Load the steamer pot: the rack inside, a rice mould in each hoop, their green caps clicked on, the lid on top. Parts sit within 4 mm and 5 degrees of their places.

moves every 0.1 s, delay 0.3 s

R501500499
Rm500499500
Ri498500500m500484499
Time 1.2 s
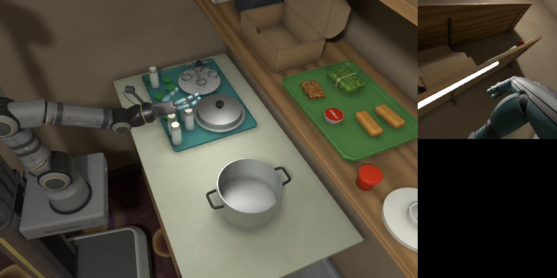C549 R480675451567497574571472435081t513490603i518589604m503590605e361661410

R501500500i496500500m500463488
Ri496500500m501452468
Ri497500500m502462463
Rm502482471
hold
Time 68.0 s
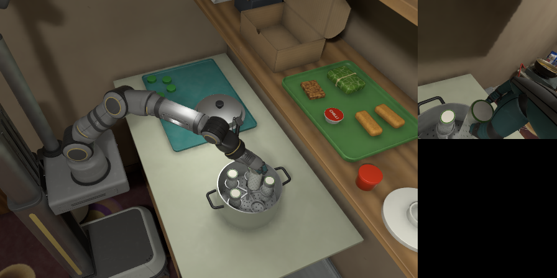C549 R537720410524593529575501434022t513515605i513562605m506538553e432680443

R500516499
hold
hold
hold
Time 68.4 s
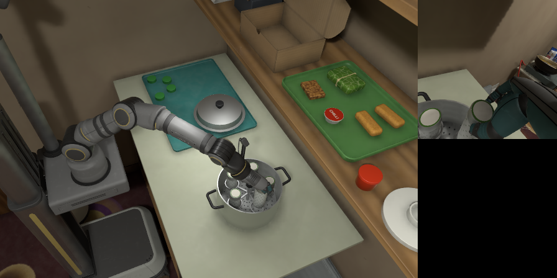C549 R541733403525593529574501433022t513515605i513562605m506538553e437685439

hold
hold
hold
R499499500
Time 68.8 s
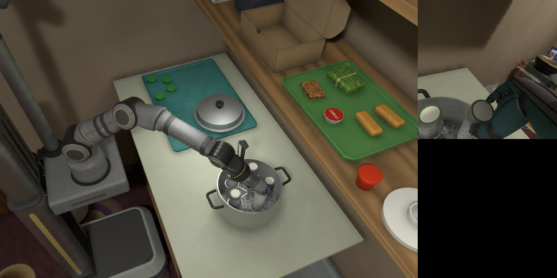C549 R541735403525593529574501433022t513515605i513562605m506538553e437685440

hold
hold
hold
R500505501
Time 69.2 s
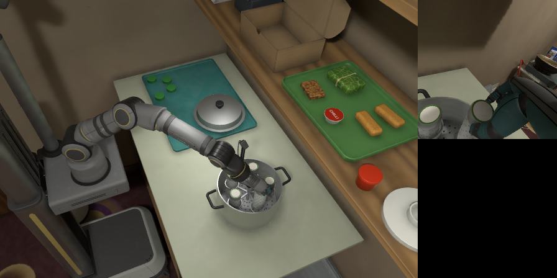C549 R540735403525593528574501433022t513515605i513562605m506538553e437685440

R499511502
R499516502
R499517501
R500522500
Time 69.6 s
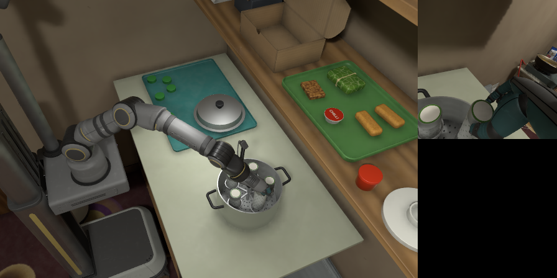C549 R540736403525593528574501433022t513515605i513562605m506538553e437685440

R500526500
R500528500e506508501
R500524500t500513498i501487498
R500516500t500504499i501496499
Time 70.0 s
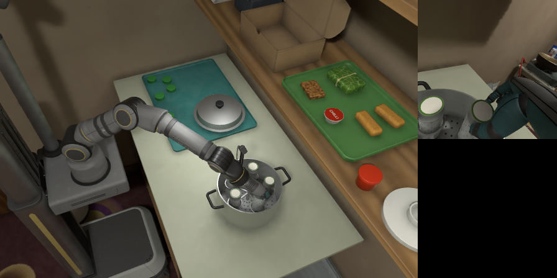C549 R540742404525592528574500433022t512515605i513562605m506538553e438686440

R499509500t500499500i500501500
Ri500501500
R500500500t501498500i500502500
Rt500498500i500502500
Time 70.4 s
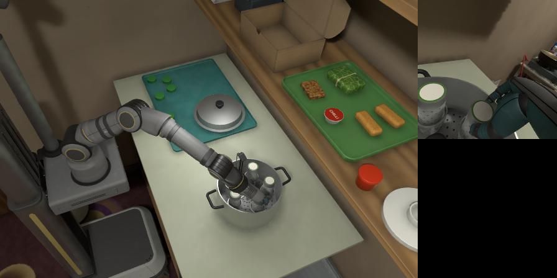C549 R540751404525593528574501433023t512515605i512562605m506538553e439688440

Rt500494500i500506500m500500501
Rt500493500i500507500m500499505
Rt500495500m500498506
Rm500499506
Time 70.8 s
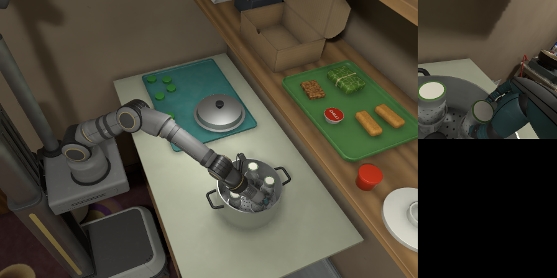C549 R540752404525593529574501433027t512512604i512565605m506538553e440689440

R500498500m499500505
R499492501
R498484503t500498500i500503500
R492476511t500497500i500504500m500500501
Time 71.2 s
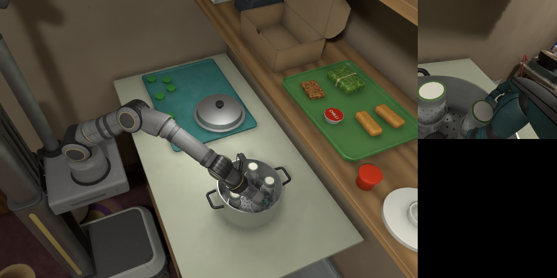C549 R540752404525593529574501433035t512506605i512571605m506536559e440689440

R485471521500499501500
R475474535499498501500
R468480545t501499500
R464489551500497500500
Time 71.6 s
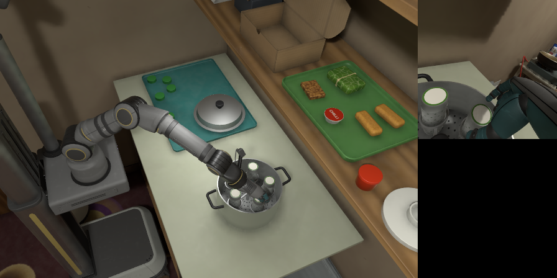C549 R539746406525592528574500433038t512505605i512574605m505536562e438686441

R463495552500497500500
R463500553500497501500
R463502554500497501500
R462504553500497501500
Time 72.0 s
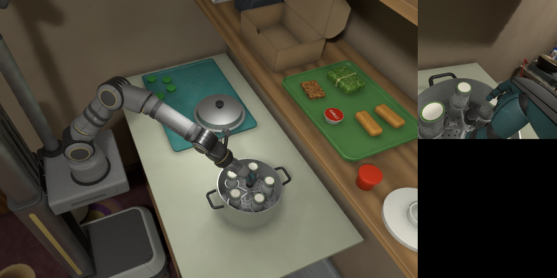C549 R527739422525593529576500435040t513503604i512575605m505536562e426674450

R462506553499496501500
R463508553499496501500
R464508553499496501500
R464509553500496501500
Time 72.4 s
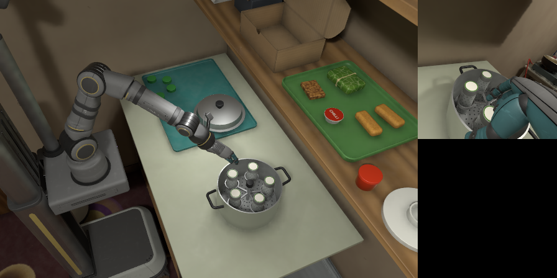C549 R514740439523593529578500437040t513503604i512575605m505536562e411666456

R463509553500496501500e465502524
R463510553500496501500e465505527
R463510553499495501500
R463510553499495501500
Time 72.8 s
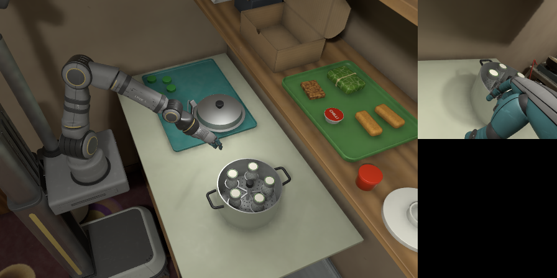C549 R499743460521593529581500442040t513503604i512575605m505536562e398664462

R463511553500496501500
R464511553500496501500
R464511552500496501500
R464512552499496501500
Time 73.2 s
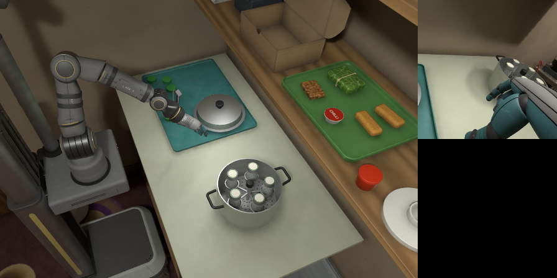C549 R484747478519594529584500446040t513503604i512575605m505536562e385666472

R464513552500497500500
R464515551500497500500
R465518550500497501500
R466522548500497501500
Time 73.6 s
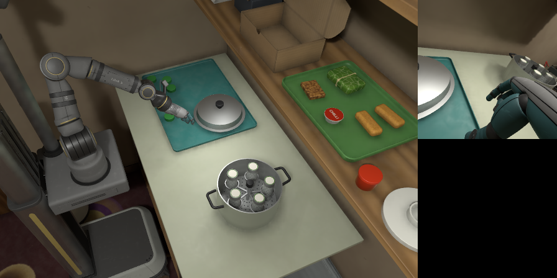C549 R471751498517594529587500450040t513503604i512575605m505536562e371672479

R468526546500497501500
R473532539
R479535530
R488532517
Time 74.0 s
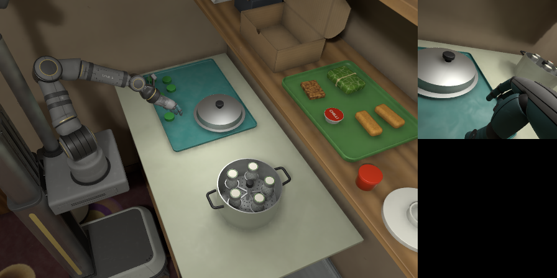C549 R459757514516594530588500452040t513503604i512575605m505536562e360682485

R494525508
R499514502
hold
R501501499
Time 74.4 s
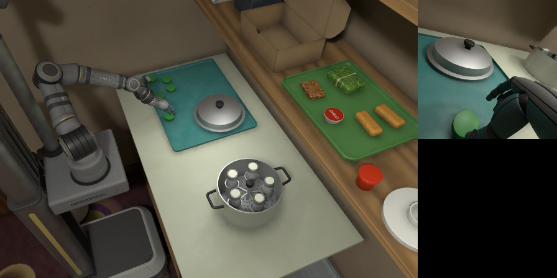C549 R450769525516594530589500454040t513503604i512575605m505536562e355691490

hold
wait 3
R502500499
hold
hold
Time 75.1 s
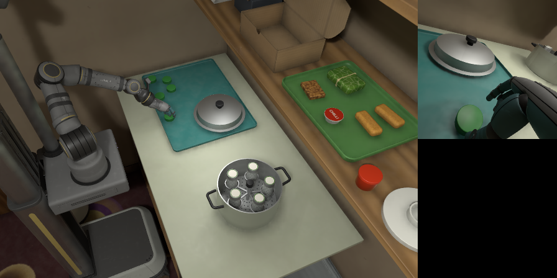C549 R449773526515594530589500454040t513503604i512575605m505536562e355693491

hold
R501505501
R502511504500499500500
R503516505
R504518505t500503500i500497500
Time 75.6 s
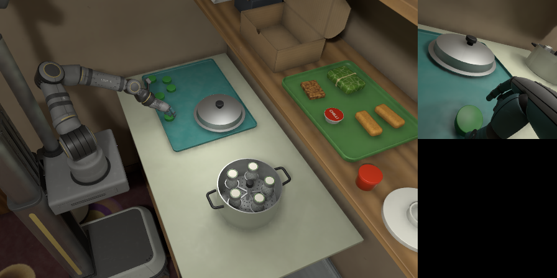C549 R450773526515594530589500454040t513503604i512575605m505536562e356693491

R503514504t500505500i500495500
R502509502
R501503501t500504500i500495500
Rt500503500i500495500
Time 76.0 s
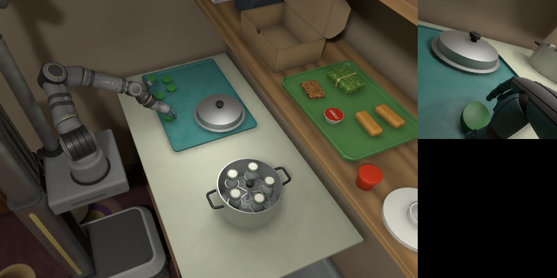C549 R450777528515594530589500455040t513503604i512575605m505536562e357695494

Rt500503500i500495500
Rt500504500i500495500
Rt500499500i500499500
Rt500505500i501495500
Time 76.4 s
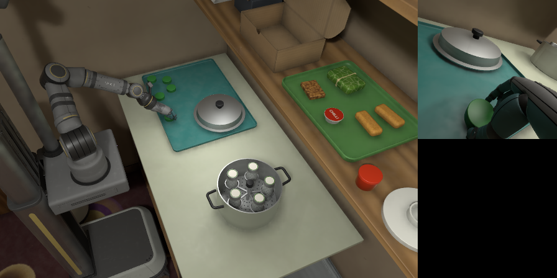C549 R450780529515594530589500455032t513508604i512568605m505536562e358697495

Rt500510499i501490499m500500498
R501498499t501515498i502486498m500500497
R502492499
R503483497t501515498i501485497m500500497
R508472492500501500500i501485497m500500497
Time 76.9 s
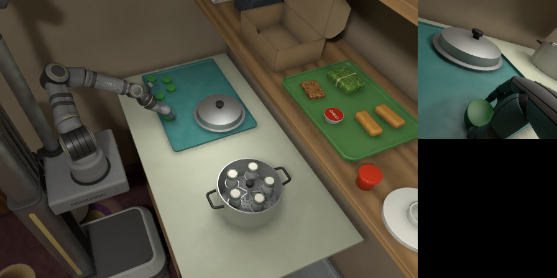C549 R450780529515594530589500455029t513510605i513565605m505536562e358697495

R514463484500502500500
R524460474500503500500m500500497
R532461465500504500500
R537466459500505500500
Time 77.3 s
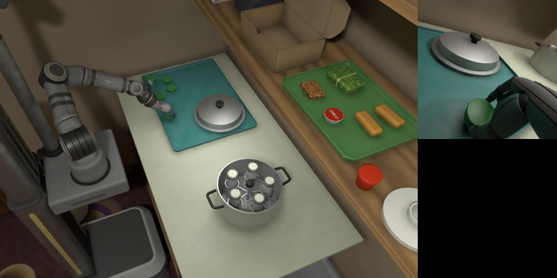C549 R451775528515594530589500455027t513511604i512565605m505536558e358694493

R539469457500506500500t501515498m500500498
R540473455500507500500
R542475454500508500500
R542478454500508500500m500501499
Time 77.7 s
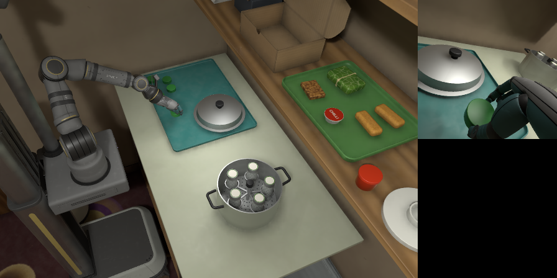C549 R460762519516594530587500451027t513511604i512565605m505537555e363684489

R542480454500509500500
R542481453500509499500
R543482453500510499500
R543482453500510499500
